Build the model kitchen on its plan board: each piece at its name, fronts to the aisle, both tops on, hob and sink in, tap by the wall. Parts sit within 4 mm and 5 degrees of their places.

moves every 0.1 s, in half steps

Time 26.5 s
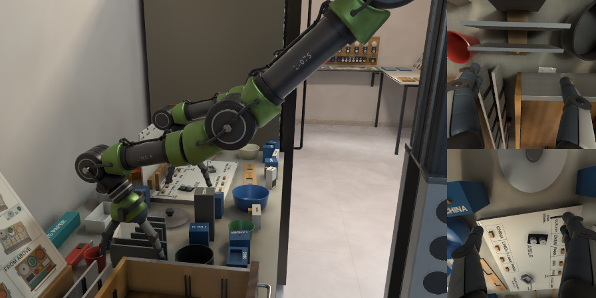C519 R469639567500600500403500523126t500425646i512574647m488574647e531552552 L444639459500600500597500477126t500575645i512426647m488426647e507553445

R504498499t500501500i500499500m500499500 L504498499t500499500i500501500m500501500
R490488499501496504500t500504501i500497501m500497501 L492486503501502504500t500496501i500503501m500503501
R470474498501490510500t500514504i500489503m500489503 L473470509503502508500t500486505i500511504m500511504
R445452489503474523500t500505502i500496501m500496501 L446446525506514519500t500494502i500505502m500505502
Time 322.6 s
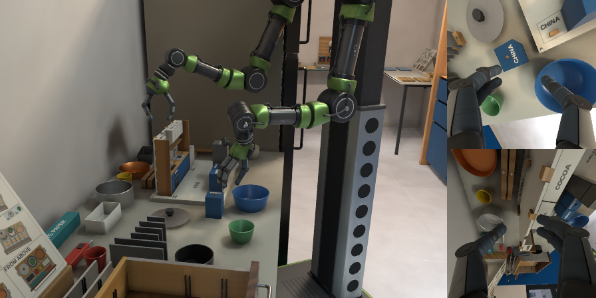C519 R438594618505595471599498511050t500466645i512533646m488533647e530566667 L504633552469595492557526578065t500542645i512460646m488459647e592573573

L435502486527430461500
L443502487522438456500
L457500490517452462500
L469498494512464473500
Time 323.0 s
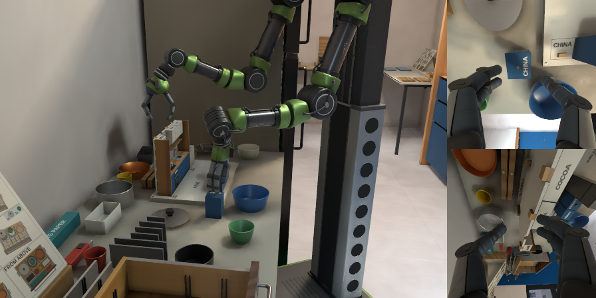C519 R438594618505595471599498511050t500466645i512533646m488533647e530566667 L495634550492600498529504596065t500542645i512460646m488459647e574568566

L482498496506476485500
L490498499503486492500
hold
hold
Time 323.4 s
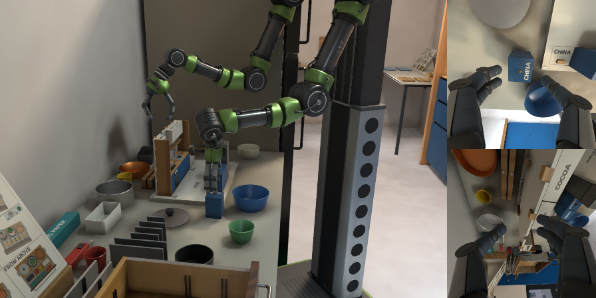C519 R438594619505595471599498511050t500466645i512533646m488533647e530566667 L492634549500600500519500598065t500542645i512460646m488459647e569566563

hold
hold
L502518498
L502538498498500500500
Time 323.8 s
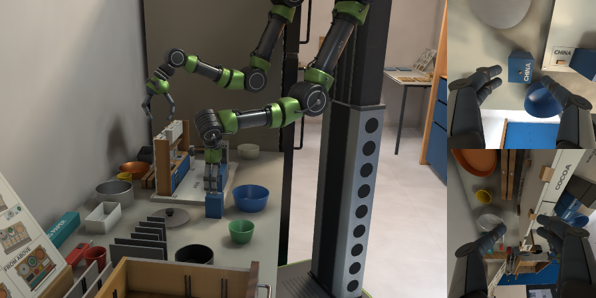C519 R438594619505595471599498511050t500466645i512533646m488533647e530566667 L492636549500600500519500598065t500542645i512460646m488459647e569566563

L502554496
L502560498
L502554498500498500500
L502544498
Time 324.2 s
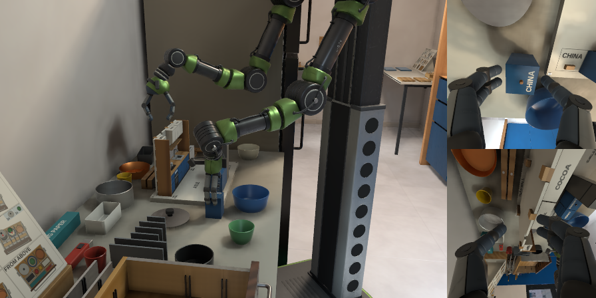C519 R438594618505595471599498511050t500466645i512533646m488533647e530566667 L492645549500600500518500598065t500542645i512460646m488459647e566564562

L502526500
L502512500
hold
Lt500496500i500504500m500504500
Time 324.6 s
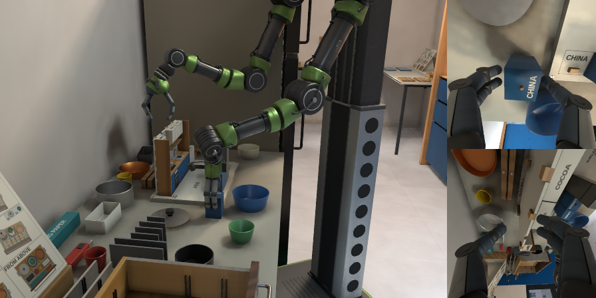C519 R438594618505595471599498511050t500466645i512533646m488533647e530566667 L492647548500600500518500598065t500542645i512460646m488460647e565564562

Lt500495500i500505500m500505500
Lt500495500i500505500m500505500
Lt500495500i500505500m500505500
Lt500495500i500505500m500505500
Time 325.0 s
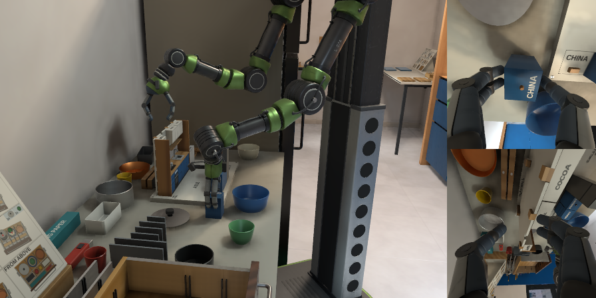C519 R438594618505595471599498511050t500466645i512533646m488533647e530566667 L492647548500600500518500598053t500536645i512466647m488465647e565564562

Lt500495500i500505500m500505500
Lt500495500i500505500m500505500
Lt500495500i500505500m500505500
Lt500499500i500501500m500501500
Lt500492498i500506498m500506498
Lt500484495i500512497m500513497
Lt500477493i500517496m500517496
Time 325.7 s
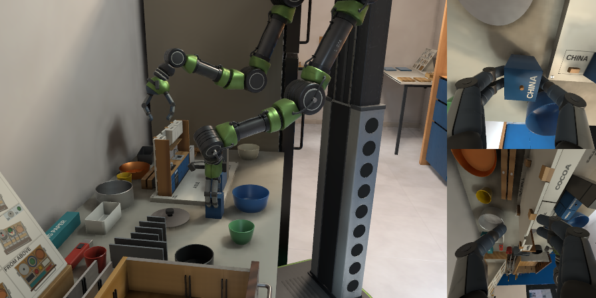C519 R438594618505595471599498511050t500466645i512533646m488533647e530566667 L492647548500600500518500598044t500531645i512470646m488470646e565564562

L502496500i500517496m500517496
L502488500i500518496m500518496
L502478500
L502470500
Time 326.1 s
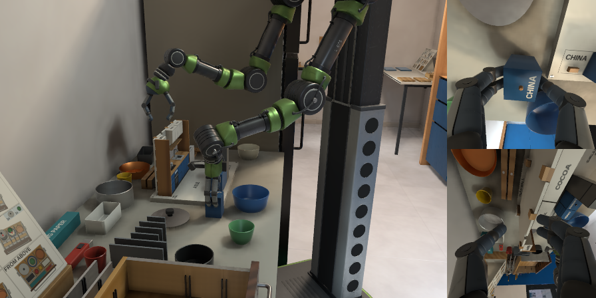C519 R438594618505595471599498511050t500466645i512533646m488533647e530566667 L492646548500600500518500598043t500530645i512470646m488470647e566564562

L502468502
L502474502
L502482502
hold
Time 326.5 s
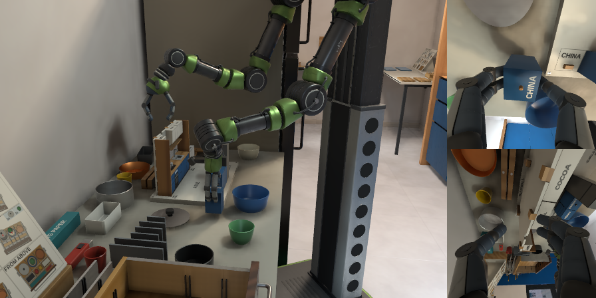C519 R438594618505595471599498511050t500466645i512533646m488533647e530566667 L492642549500600500518500598043t500530645i512470646m488470647e567565563

L502494500
hold
hold
hold
L503476504500496500500
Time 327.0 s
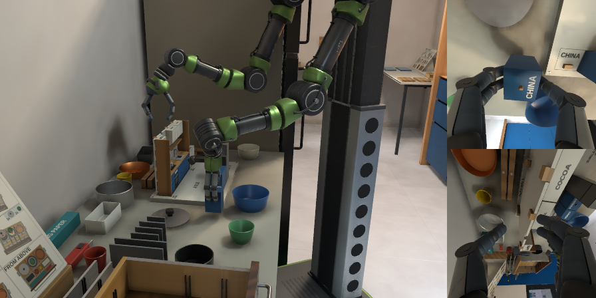C519 R438594618505595471599498511050t500466645i512533646m488533647e530566667 L492642548500600500518500598043t500530645i512470646m488470647e567565563

L503458508500486500500
L501452520500468500500
L500458530500448500500
L499464538500434500500
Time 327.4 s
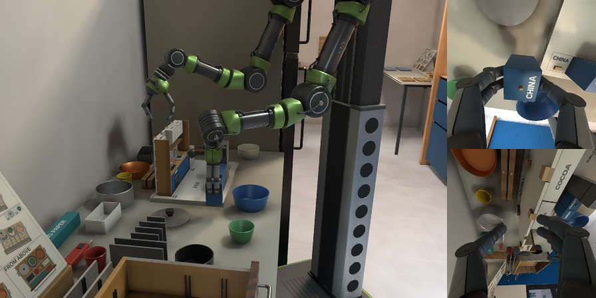C519 R438594618505595471599498511050t500466645i512533646m488533647e530566667 L492635551500600500500500600043t500530645i512470646m488470647e571567564

L501468542500426500500
L500470544500422500500
L500470544500422500500
L500470544500420500500
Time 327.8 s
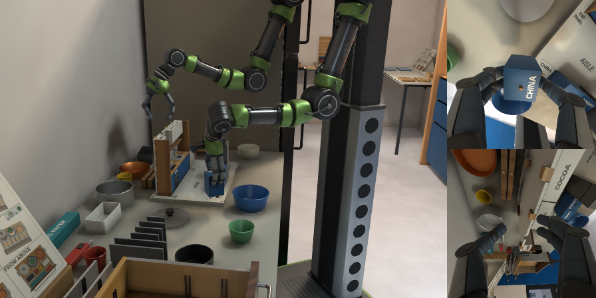C519 R438594619505595471599498511050t500466645i512533646m488533647e530566667 L491631558501600499459501591043t500530645i512470646m488470647e579570569

L500470544500420500500
L500470544500420500500
L500470546500422500500
L500470546500422502500
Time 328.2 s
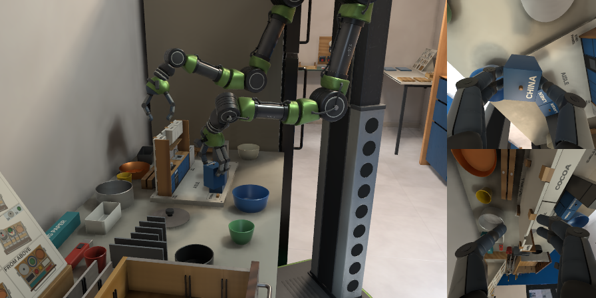C519 R438594619505595471599498511050t500466645i512533646m488533647e530566667 L491626565502600499424502565043t500530645i512470647m488470647e587572573

L500470544500422502500
L498470544500422502500
L499476542500426502500
L499504536500442502500
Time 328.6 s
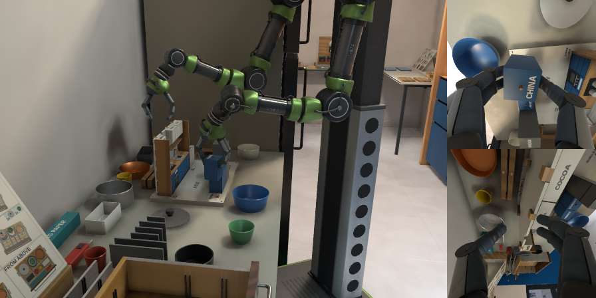C519 R438594619505595471599498511050t500466645i512533646m488533647e530566667 L491622572502600499404502529043t500530645i512470647m488470647e592573576

L503536527500460500500
L504562519500478500500
L502574512
L503572508
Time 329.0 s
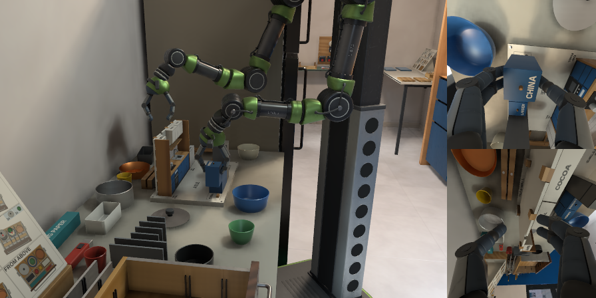C519 R438594619505595471599498511050t500466645i512533646m488533647e530566667 L491632575502600500401502516043t500530645i512470647m488470647e594573577

L503562506
L503542504
L504524502
hold
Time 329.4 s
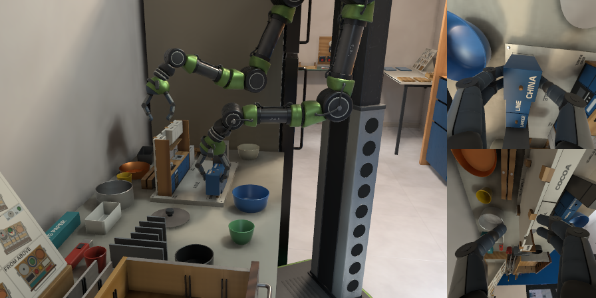C519 R438594619505595471599498511050t500466645i512533646m488533647e530566667 L491639575502600500401502516043t500530645i512470647m488470647e594573577

hold
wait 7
L502500500
L502502500
L502504500
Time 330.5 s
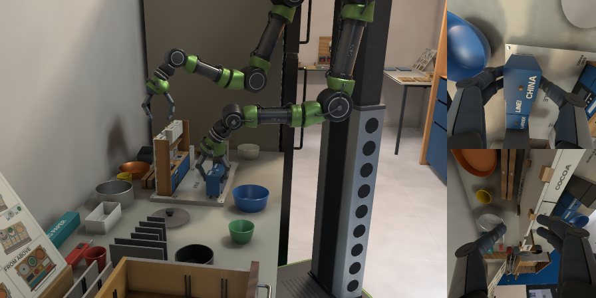C519 R438594619505595470599498511050t500466645i512533646m488533647e530566667 L491639575502600500401502516043t500530645i512470647m488470647e594573577

L502504500
L502506500
L502508500
L502510500
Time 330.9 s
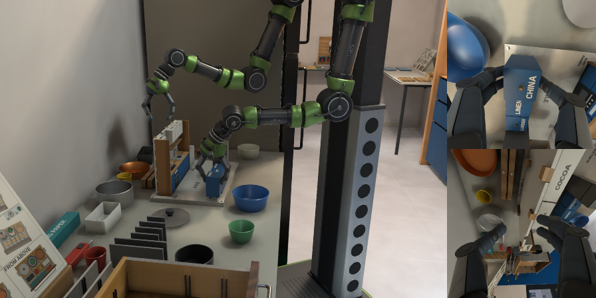C519 R438594619505595470599498511050t500466645i512533646m488533647e530566667 L491640575502600500401502516043t500530645i512470647m488470647e593573577

L502510500
L502510500
L502510500
hold
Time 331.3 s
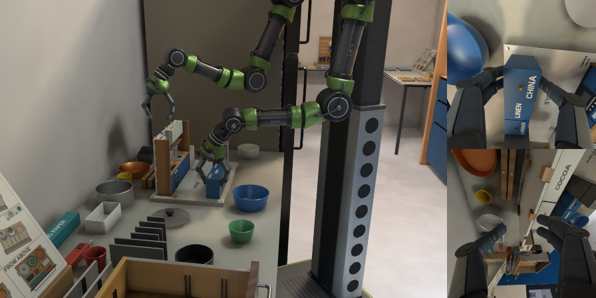C519 R438594619505595470599498511050t500466645i512533646m488533647e530566667 L491642575502600500401502516043t500530645i512470647m488470647e593573577

hold
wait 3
Lt500490498i500509498m500509498
Lt500499500i500501500m500501500
Lt500501500i500498500m500499500
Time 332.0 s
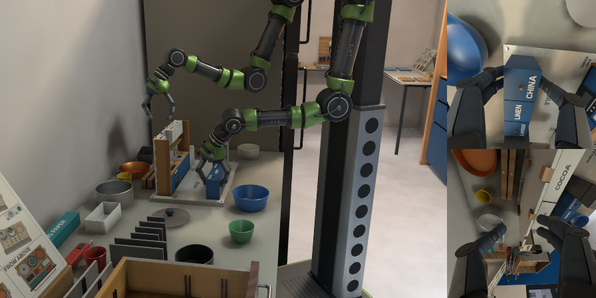C519 R438594619505595470599498511050t500466645i512533646m488533647e530566667 L491643575502600500401502516045t500531645i512469647m488469647e593573577

Lt500502500i500497500m500497500
Lt500503500i500497500m500496500
L502500500502500500500m500497500
Li500498500
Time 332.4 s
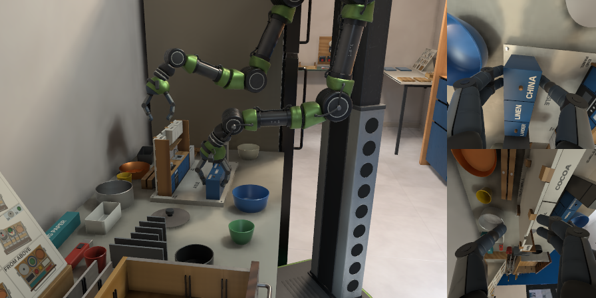C519 R438594619505595470599498511050t500466645i512533646m488533647e530566667 L491643575502600500401502516051t500534645i512466647m488465647e593573577

Lt500502500
R504484502 L502486500t500504500i500497500m500497500
R505458505500502500500 L502464500i500497500
R514450528502516496500 L502442500
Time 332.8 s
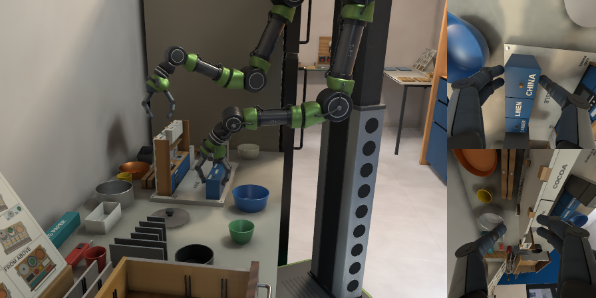C519 R439591619505595470599498510050t500466645i512533646m488533647e530566667 L491640575502600501401501516057t500537645i512464647m488463647e593573577

R532466567507538491500 L502424500
R549496603512558485500t500492500i500508500m500508500 L509424479
R562524627514572482500 L517436444
R565540638516578482500i500507500m500507500 L529454405500500502500
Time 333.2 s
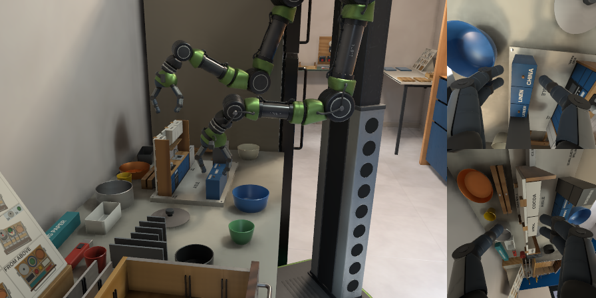C519 R445590635504597475598491480062t500460645i512539647m488539647e535568670 L492629571501600501401501516058t500538645i512463647m488463647e595574577

R566548642516582482500 L536468376
R566550642518584484500 L540478362
R568552642518584486500 L540484360
R568554642518584486500 L536488376498500502500
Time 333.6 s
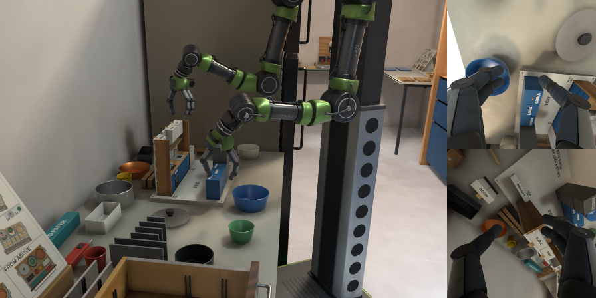C519 R455598657502598481578487439065t500458645i512540646m488540647e545572676 L498626550500600501401500516058t500538645i512463647m488463647e597574575

R568554644516584488500 L529490401
R568554644515584490500 L521492434
R568554644515584492500 L513494465
R566556644515584492500
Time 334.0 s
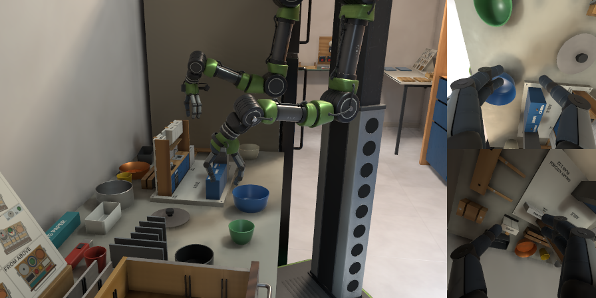C519 R466607680501599488542489410065t500458645i512541646m488541647e554573679 L501625539500600500401500516058t500538645i512463647m488463647e597574574

R566560642515584494500
R562568631515578496500
R557582616515570496500
R546598597512556498500
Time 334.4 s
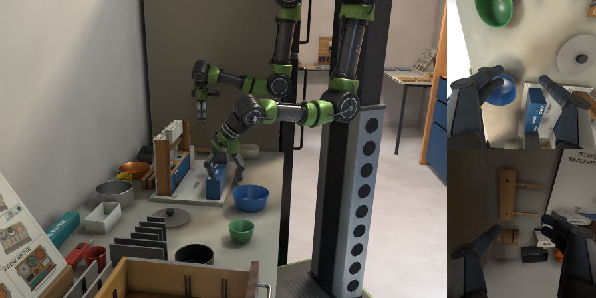C519 R475618700500600495501495400065t500458645i512541646m488541647e560574681 L501625539500600500401500516058t500538645i512463647m488463647e596574574

R537612573508544499500
R526620550506530499500
R516622528
R510610515502508500500
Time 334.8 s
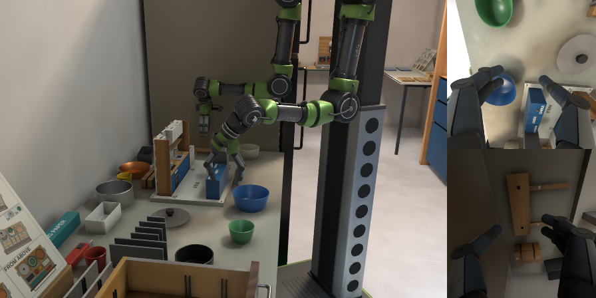C519 R478637708500600498484498401065t500458645i512541646m488541647e561574682 L501625539500600500401500516058t500538645i512463647m488463647e596574574

R505588505
R504560502
R502538500
R502520500
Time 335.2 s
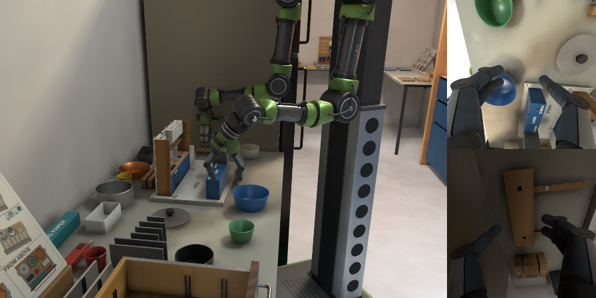C519 R478647709500600498484498401065t500458645i512541646m488541647e560574682 L501625539500600500401500516058t500538645i512463647m488463647e596574574

hold
hold
hold
hold
R504522499
